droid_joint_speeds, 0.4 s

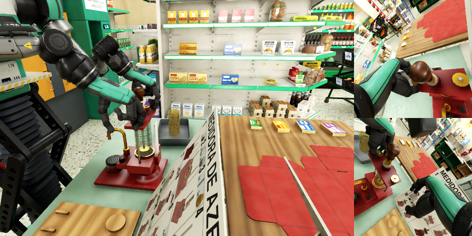R joints 61 57 -75 112 53 -54 32, 479 -139 1030, 1 0 -100, 88 48 1, 44, tips 15 17 124, 24 76 125, 6 77 125, -10 40 66, -22 39 60. L joints 31 13 -46 103 -5 -103 69, 476 59 1008, 1 0 -100, -88 -47 -1, 30, tips 15 -25 125, 24 -73 125, 6 -66 126, -10 -40 66, -21 -39 60. Torso joints 408. Camera 691 -558 1255, -16 90 -41, 99 17 -1

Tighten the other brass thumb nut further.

[0.00, -0.01, 0.00, -0.01, 0.00, 0.00, 0.00, 0.54, 0.000, 0.000, 0.000, 0.000, 0.000, 0.000, 0.000, 0.000, 0.000, 0.000, 0.000, 0.000, 0.000, 0.000, 0.000, 0.00, 0.00, 0.00, -0.01, 0.00, 0.00, 0.00, 0.98, 0.014, -0.097, -0.054, -0.007, 0.067, -0.018, -0.002, 0.043, -0.024, 0.000, 0.000, -0.006, 0.002, 0.000, -0.008, 0.000]
